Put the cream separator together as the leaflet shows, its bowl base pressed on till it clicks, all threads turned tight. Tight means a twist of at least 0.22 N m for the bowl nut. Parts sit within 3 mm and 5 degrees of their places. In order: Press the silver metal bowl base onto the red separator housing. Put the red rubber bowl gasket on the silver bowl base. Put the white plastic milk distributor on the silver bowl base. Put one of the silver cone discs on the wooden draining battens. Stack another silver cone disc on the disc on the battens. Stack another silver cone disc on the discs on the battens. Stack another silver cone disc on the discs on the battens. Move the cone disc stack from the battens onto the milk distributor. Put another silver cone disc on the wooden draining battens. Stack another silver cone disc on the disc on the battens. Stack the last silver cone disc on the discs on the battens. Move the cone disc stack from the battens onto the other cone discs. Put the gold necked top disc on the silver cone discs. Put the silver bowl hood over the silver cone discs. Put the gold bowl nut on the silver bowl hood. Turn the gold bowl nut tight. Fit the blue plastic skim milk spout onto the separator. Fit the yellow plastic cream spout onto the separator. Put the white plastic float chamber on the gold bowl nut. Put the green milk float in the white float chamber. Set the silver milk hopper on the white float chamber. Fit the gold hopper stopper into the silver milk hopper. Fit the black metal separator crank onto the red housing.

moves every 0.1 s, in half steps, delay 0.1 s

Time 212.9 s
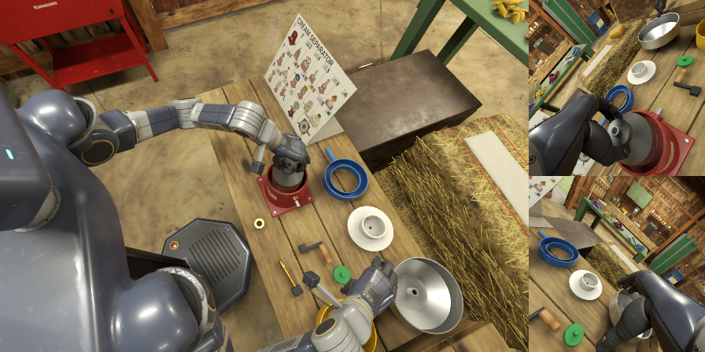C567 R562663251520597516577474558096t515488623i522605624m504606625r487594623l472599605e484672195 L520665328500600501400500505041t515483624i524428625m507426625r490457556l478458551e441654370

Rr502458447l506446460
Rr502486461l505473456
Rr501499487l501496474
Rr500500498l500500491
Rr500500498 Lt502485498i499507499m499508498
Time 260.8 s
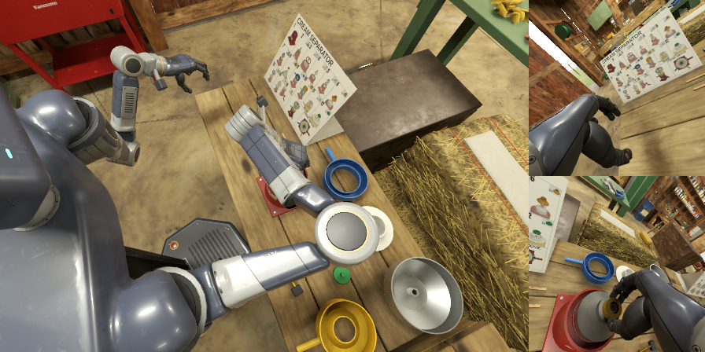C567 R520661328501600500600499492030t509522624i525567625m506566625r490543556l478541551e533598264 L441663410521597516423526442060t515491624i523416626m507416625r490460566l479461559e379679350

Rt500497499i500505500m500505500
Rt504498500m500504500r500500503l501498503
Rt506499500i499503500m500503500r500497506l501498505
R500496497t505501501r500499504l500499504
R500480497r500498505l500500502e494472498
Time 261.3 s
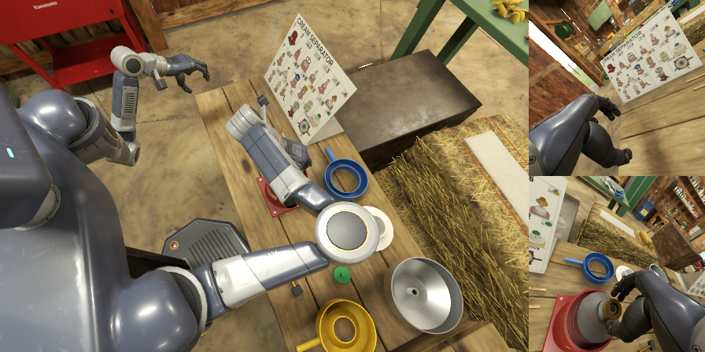C567 R520660328500600500600500492039t513518624i524573625m506572625r490541560l479539555e533598265 L441663410521597516423526442060t515491624i523416626m507416625r490460566l479461559e379679350

R503466497t501505501i500496501m500496501r500499505l500500505e492452491
R514462493501490496500t501501500i500489500m500489500e497456476
R525468489501480493500t501501500i500492500m500492500
R534480487501472490500t501507499i499499499m500499499l501500500
R540492487502466488500t500504500i500497500m500498500l501500500
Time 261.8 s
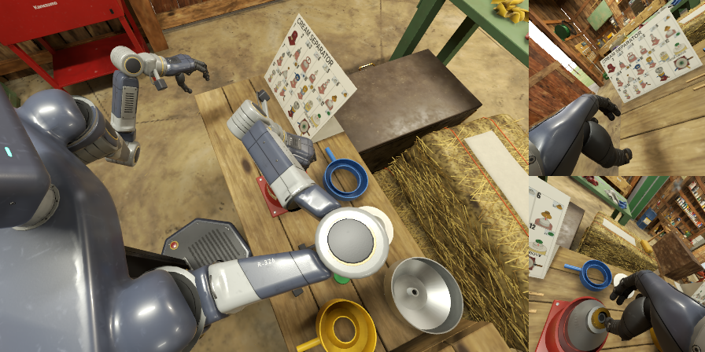C567 R524652327504600500600496502028t515521624i524564625m506564625r490540566l478539560e532589260 L441663410521597516423526442060t515491624i523416626m507416625r490460566l479461559e379679350

R537498487502464488500t500507500i500499500m500500501
R537504487502464488500t500503500i500497500m500497500r500500499l500500499e516512438
R546516486503464487500t500503500i500498500m500498500r500500501l500499500e519534435
R553528484506464487500t500501500i500501500m500499500r500500501l500499500
R550536485508464488500t500506499i500498500m500497499r500500499l500500499
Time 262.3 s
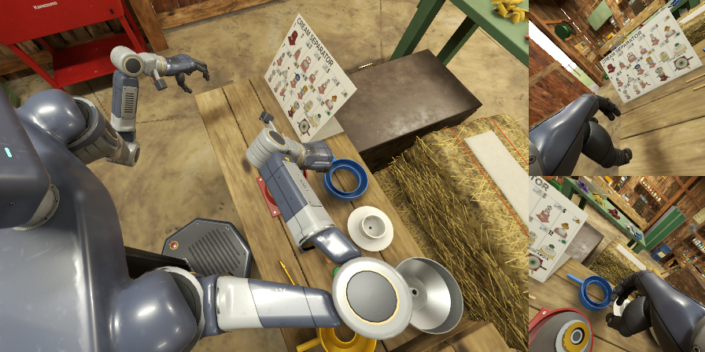C567 R537654324515599506592484536019t515528624i524563625m506563625r490540566l479539559e536592243 L441663410521597516423526442060t515491624i523416626m507416625r490460566l479461559e379679350

R543536484508464488500t500503500i500499500m500499500r500501500l500501500
R540538484508464488500t500504499i500498499m500498499r500500499
R541542485506464490500t500507498i499496499m500496499r500501498l501501498e496528428
R544546485508464491500t500501500i500499500m500499500r500500501l501500500e492534433
R547552485511466491500t500505499i500498500m500498499r500500499l500500499e490546434
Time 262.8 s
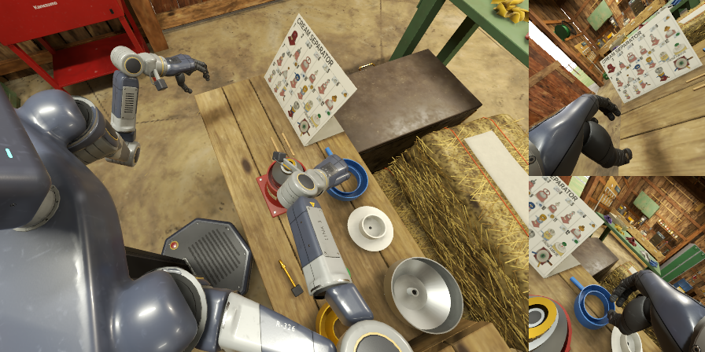C567 R550665321522596518572472563009t516535623i523560624m506559624r490541565l479540558e537600223 L441663410521597516423526442060t515491624i523416626m507416625r490460566l479461559e379679350

R550566485512466492500t501508498i500496499m500497499r500500497l500500498e488562443
R550576485511466493500t500497501i500502501m500503501r500500501l500500501e487570450 Le499504507
R547578485511466493500t499494502r500500502e486574461
R541576485512466495500r500500502l500500502
R539578486511466496500r500500501l500500501
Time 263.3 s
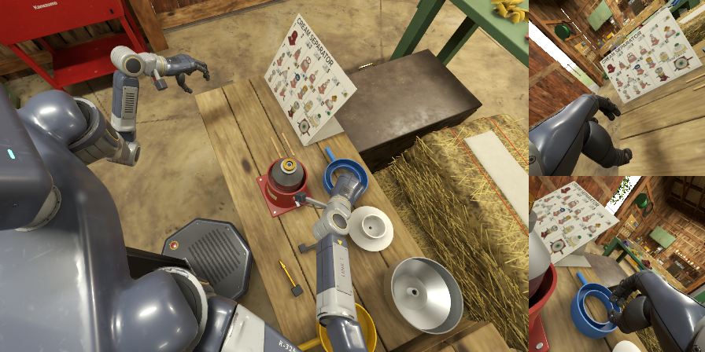C567 R563684318520592534546460579012t515534624i523561625m506561625r490540566l479539559e534615208 L441663410521597516423526442060t515491624i523416626m507416625r490460566l479461559e379680350

R537574487511470496500
R526556491508480496500
R516534493504488498500
R505514497503494500500
R498502499
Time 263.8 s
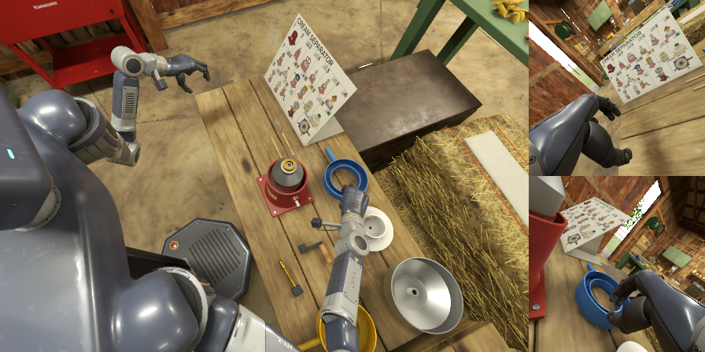C567 R571699316514588544527453584014t515532624i523562626m506562625r490540566l478539560e531631207 L441663410521597516423526442060t515491624i523416626m507416625r490460566l479461559e379679350

hold
hold
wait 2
R499498502
hold
hold
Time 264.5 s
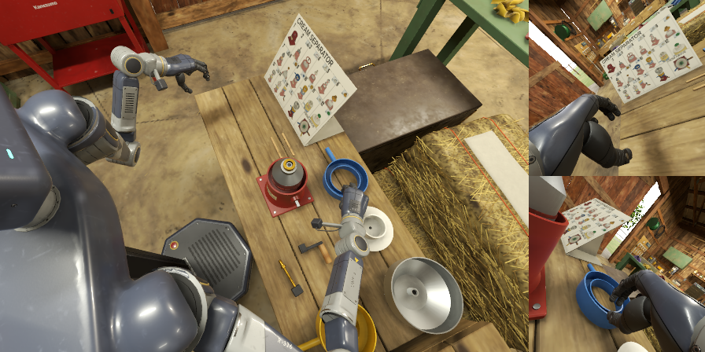C567 R570699316514588545527453584014t515532624i523562626m506562625r490540566l478539560e531632207 L441663410521597516423526442060t515491624i523416626m507416625r490460566l479461559e379679350

hold
R498508499
R498518499
R496530499
R497536497498502499500
R497530497
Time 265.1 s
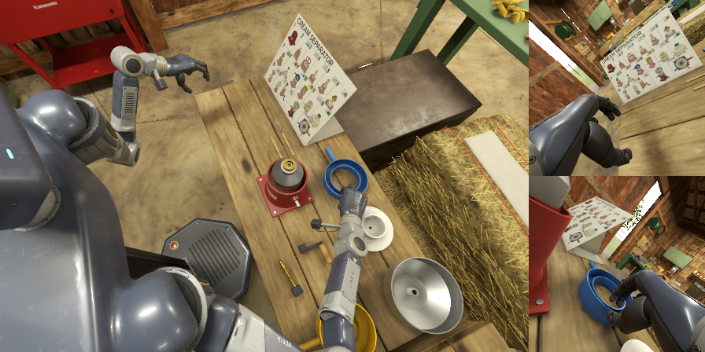C567 R570703316514588545527453584014t515532624i523562626m506562625r490540566l478539560e530635208 L441663410521597516423526442060t515491624i523416626m507416625r490460566l479461559e379679350

R498520499
R497510500
hold
hold
Rt500505500i500495500m500496500
Ri500494500m500495500
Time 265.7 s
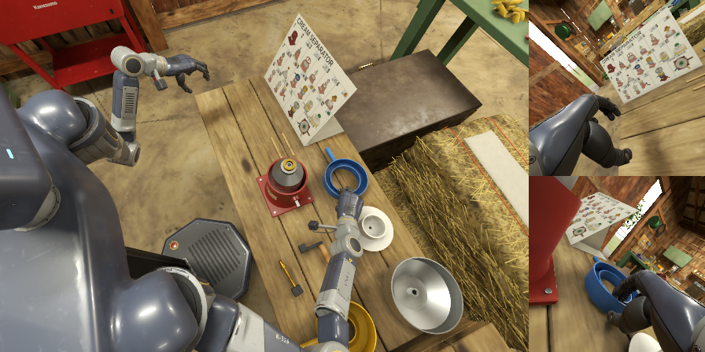C567 R570708316515588544528453584014t515532624i523562626m506562625r490540566l478539560e529640209 L441663410521597516423526442060t515491624i523416626m507416625r490460566l479461559e379679350

Rt500505500i500494500m500495500
Rt500505500i500498499m500495500
Rt500504500m500495500
Rt500505500m500495500
Rt500503499i500497500m500499499
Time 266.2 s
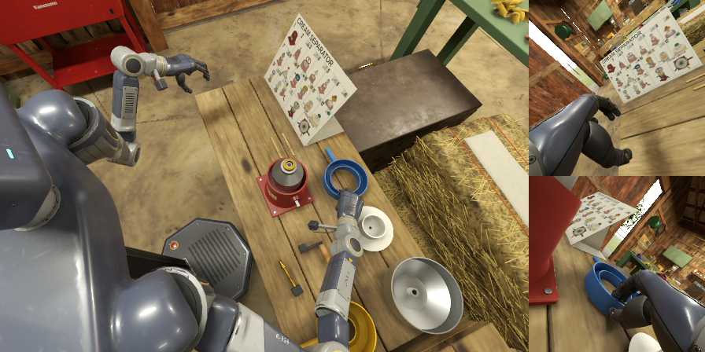C567 R570708316515588544528453584002t515539625i524557625m506555626r490540566l478539560e529640209 L441663410521597516423526442060t515491624i523416626m507416625r490460566l479461559e379679350

Rt501508497i499494499m500497498r500500498l501500498
Rt501513495i498492498m499494496r500500497
Rt501514494i498492497m499493496l501500497
Rt501514495i499492497m499492496r500500497
Rt502514495i499492497r500500497l501500498
Rr500500497l500500498
Rr500500497l500500498
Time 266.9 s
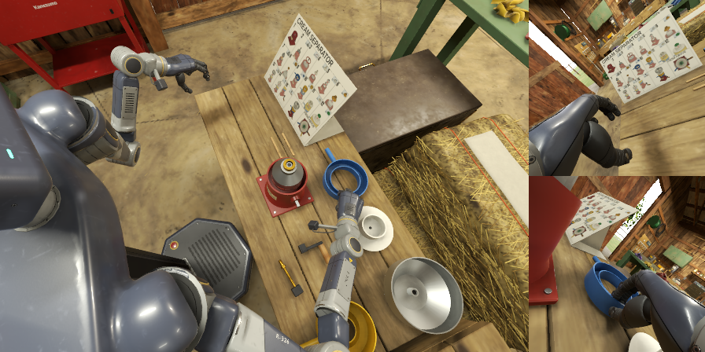C567 R570708316515589544528454584000t515540624i524555625m506554625r490540561l479539555e529639209 L441663410521597516423526442060t515491624i523416626m507416625r490460566l479461559e379679350

hold
Rr500501497l500501498
Re490514494
hold
Rm500493497r500501498l500501498e490520497
hold
